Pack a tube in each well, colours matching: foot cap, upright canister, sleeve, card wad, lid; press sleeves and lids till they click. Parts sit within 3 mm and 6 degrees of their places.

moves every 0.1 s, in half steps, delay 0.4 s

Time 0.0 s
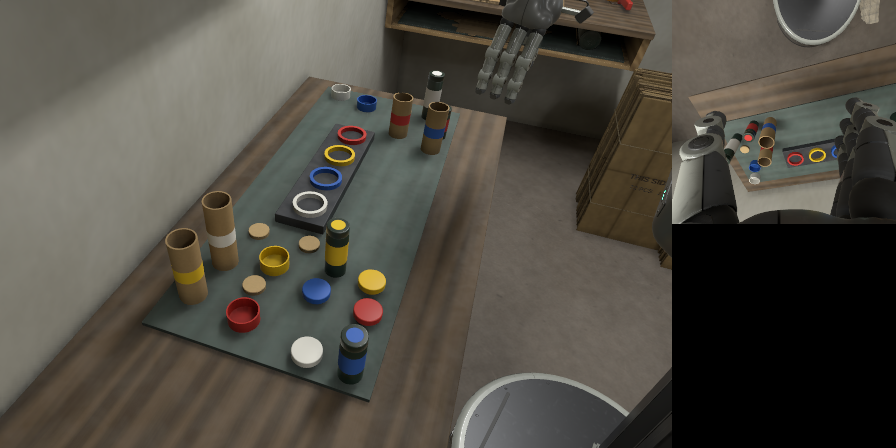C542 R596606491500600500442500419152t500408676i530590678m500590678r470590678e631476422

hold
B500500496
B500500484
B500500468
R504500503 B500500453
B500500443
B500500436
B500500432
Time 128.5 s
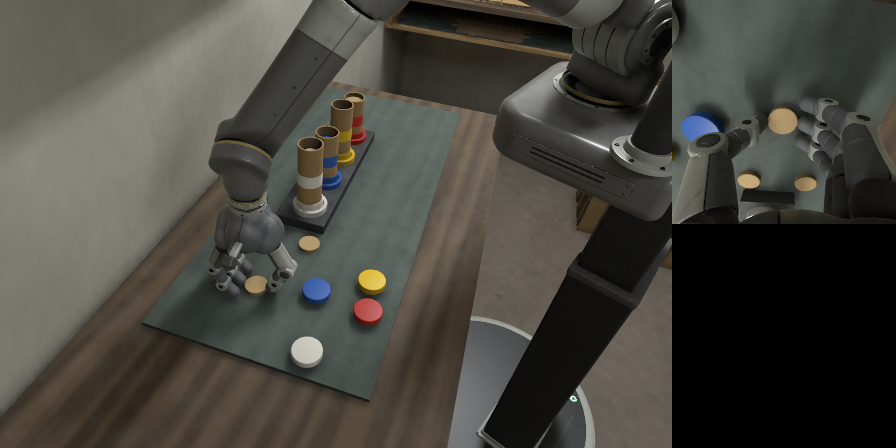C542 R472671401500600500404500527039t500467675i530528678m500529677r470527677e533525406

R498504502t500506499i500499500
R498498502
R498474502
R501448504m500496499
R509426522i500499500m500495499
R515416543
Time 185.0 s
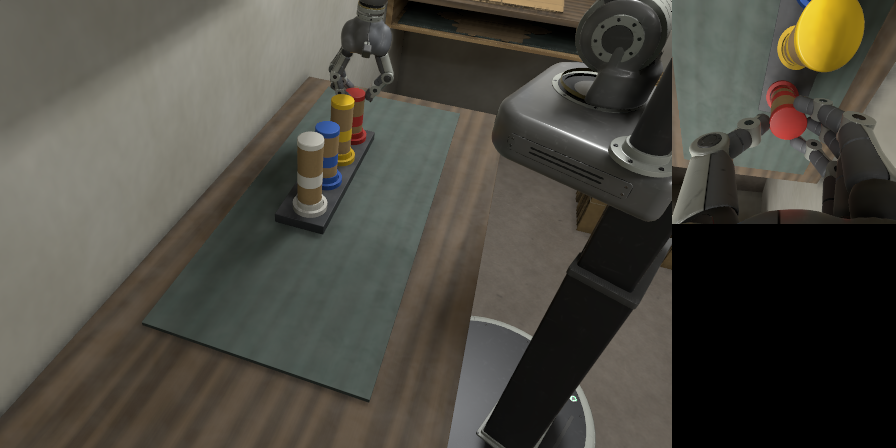C542 R520638525493600501401493510047t500470674i530521676m500541679r470521675e563491479

R500462500t500480501i500525501m500514499r500525501
R502450500i500511500m500503499r500511500
R505438495m500494500r500502500
R510430489t500497500i500498500m500493500
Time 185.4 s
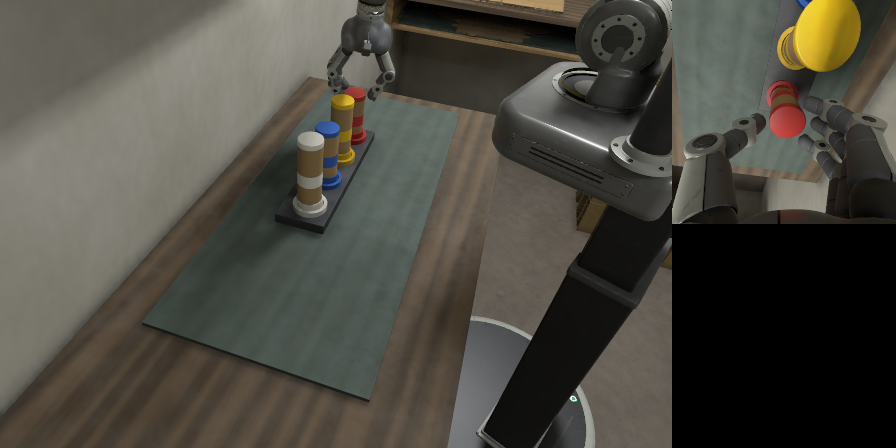C542 R520636525493600501401493510069t500460675i530539677m500552679r470539677e563490478

R521430481
R531440475
R533458471
R529474474
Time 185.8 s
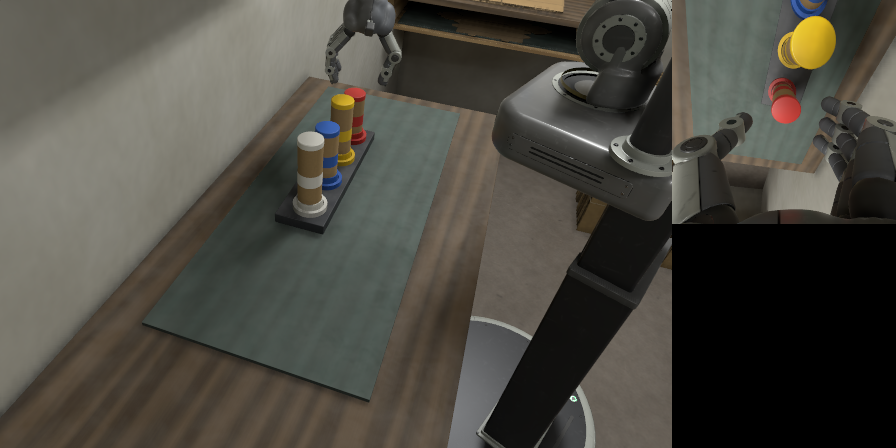C542 R520624525493600501401493510092t500444676i530557678m500559678r470556678e568485473

R516488486
hold
R500502500
hold
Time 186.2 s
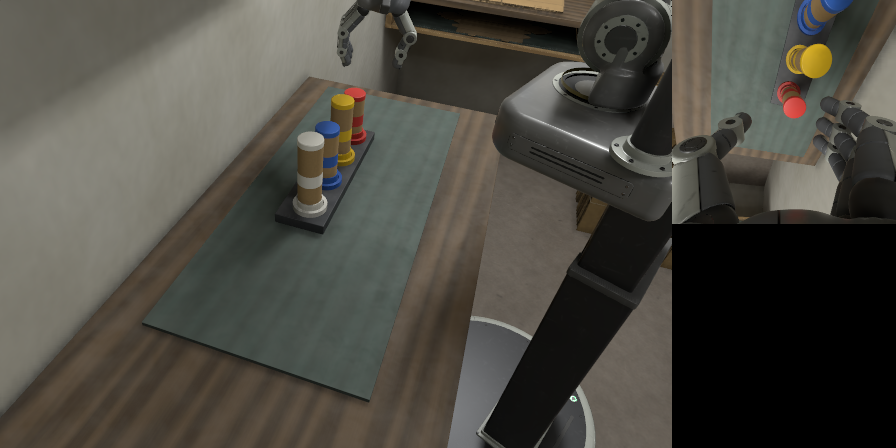C542 R527613519493600501401493510089t500443676i530556678m500556678r470556678e579477465

hold
hold
hold
hold
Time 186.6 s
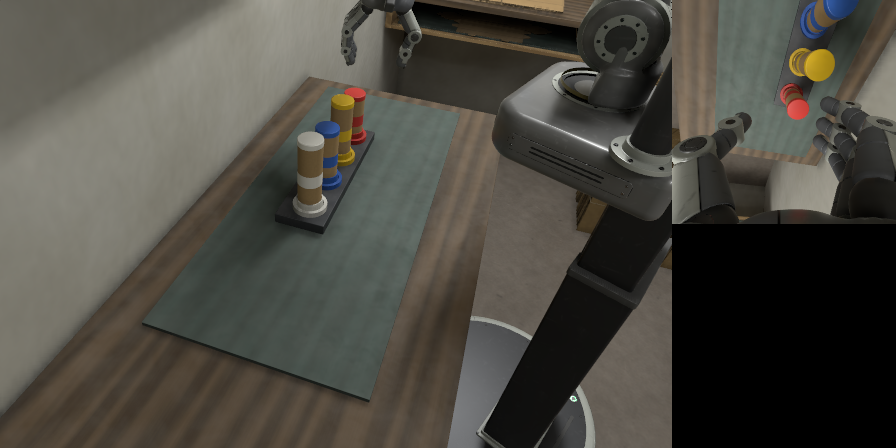C542 R528612518493600501401493510089t500443676i530556678m500556678r470556678e581475464

hold
hold
hold
hold
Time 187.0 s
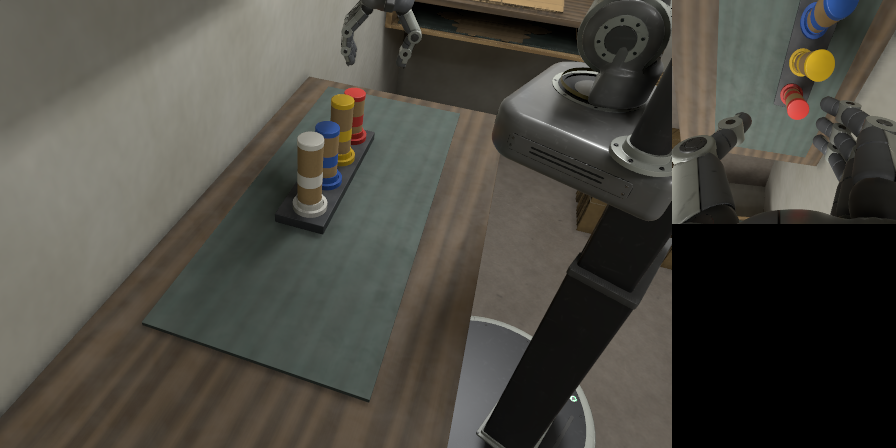C542 R528612518493600501401493510089t500443676i530556678m500556678r470556678e581475464

hold
hold
hold
hold
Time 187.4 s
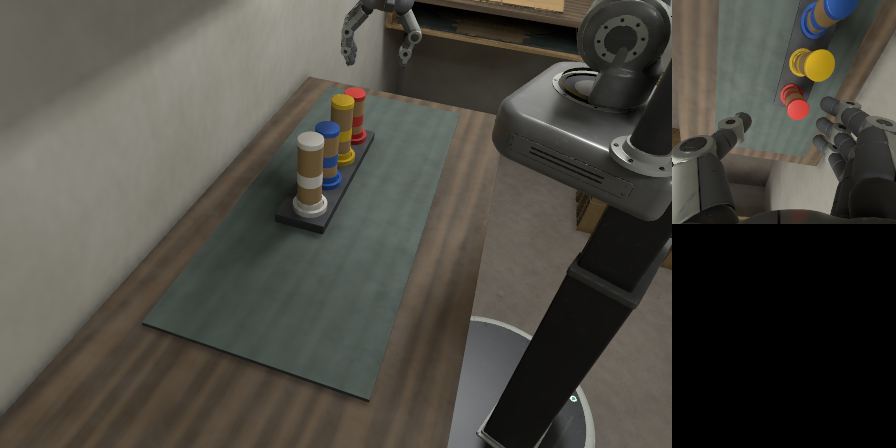C542 R528612518493600501401493510089t500443676i530556678m500556678r470556678e581475464

done
